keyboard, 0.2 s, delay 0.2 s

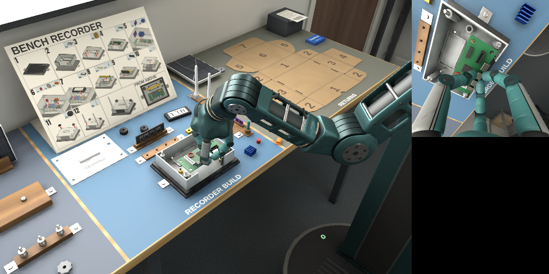R 14 617 649, -5 100 5, 67 7 -74, 11, tips 0 -16 152, 11 6 151, -10 6 152. Base. Camera 1486, 0 65 76, 100 -1 0

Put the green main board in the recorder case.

> f11 x10
